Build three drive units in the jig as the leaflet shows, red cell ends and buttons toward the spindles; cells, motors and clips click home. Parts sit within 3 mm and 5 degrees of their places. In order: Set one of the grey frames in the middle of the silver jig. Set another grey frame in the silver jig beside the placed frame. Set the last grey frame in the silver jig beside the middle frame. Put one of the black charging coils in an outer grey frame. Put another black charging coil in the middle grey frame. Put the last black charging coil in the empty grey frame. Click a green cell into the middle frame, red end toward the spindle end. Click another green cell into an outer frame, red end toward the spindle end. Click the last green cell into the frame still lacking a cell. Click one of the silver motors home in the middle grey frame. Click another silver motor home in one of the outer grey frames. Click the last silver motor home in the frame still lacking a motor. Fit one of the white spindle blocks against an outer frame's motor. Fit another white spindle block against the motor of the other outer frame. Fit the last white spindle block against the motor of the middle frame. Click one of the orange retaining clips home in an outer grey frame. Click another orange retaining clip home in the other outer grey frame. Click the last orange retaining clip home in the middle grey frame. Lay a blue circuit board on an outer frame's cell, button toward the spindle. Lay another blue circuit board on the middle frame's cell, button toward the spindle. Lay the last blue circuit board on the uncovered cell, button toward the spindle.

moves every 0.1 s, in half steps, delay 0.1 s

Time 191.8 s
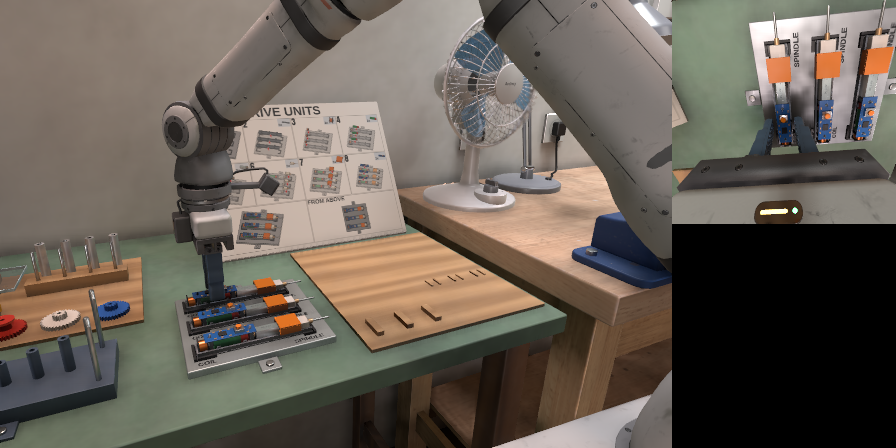C520 R452579391500600499539499408030e523474353

R500440500500500500540
R501424498500500500540
R501418498500500500540
R500420500500500500540
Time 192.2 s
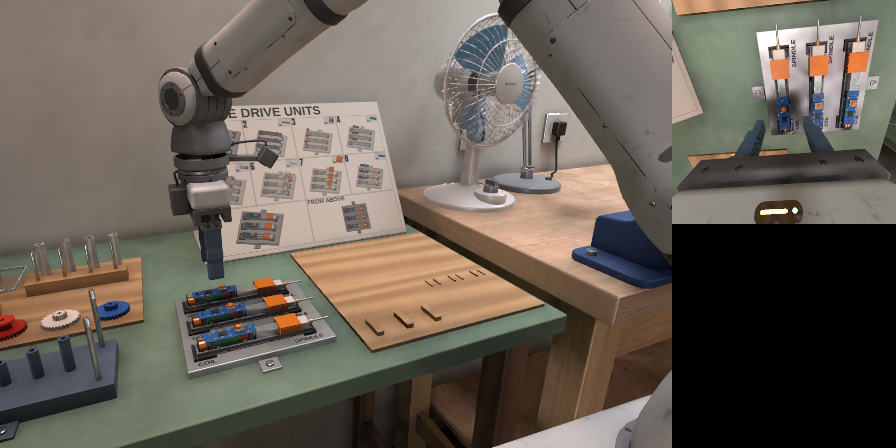C520 R452568391499600499539500408059e527471351

R500430500500500500540
R500452500500500500533
R500474500
R500492500
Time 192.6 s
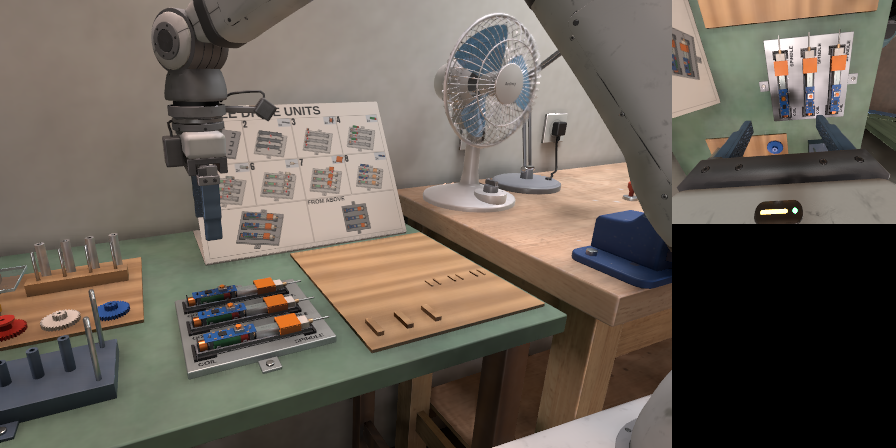C520 R452553391499600499539500408095e531468349

hold
R500500500
hold
hold
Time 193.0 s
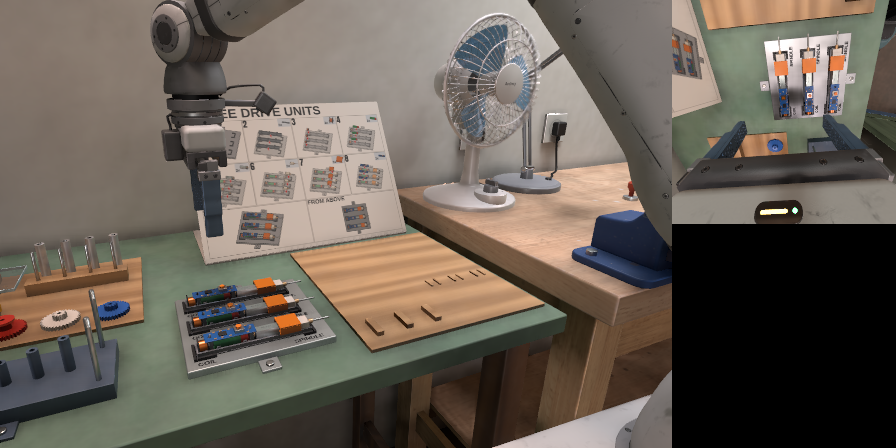C520 R452552391499600499539500408110e531467349

hold
hold
hold
hold
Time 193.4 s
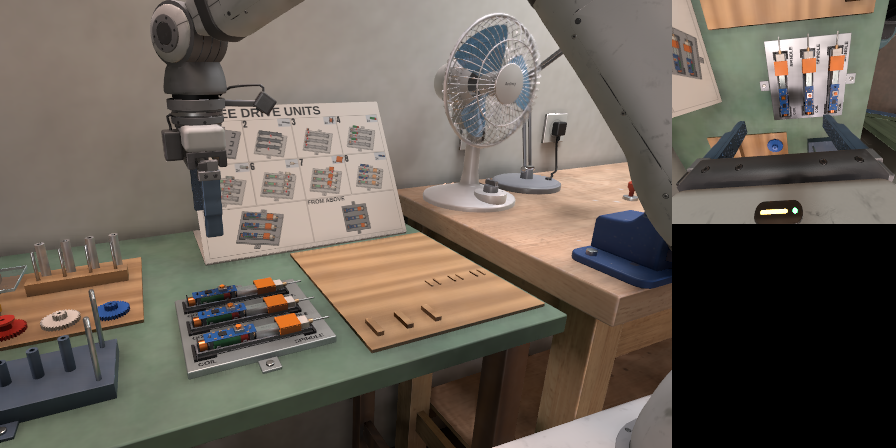C520 R452552391499600499539500408110e531467349

hold
hold
hold
hold
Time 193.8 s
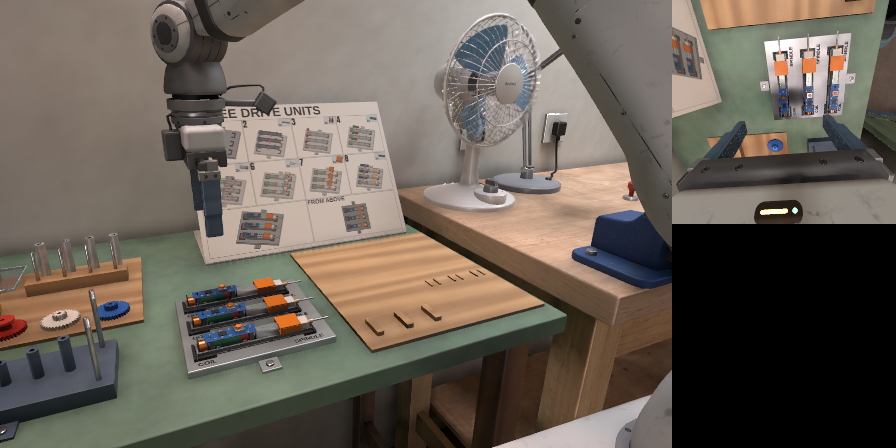C520 R452552391499600499539500408110e531467349

done
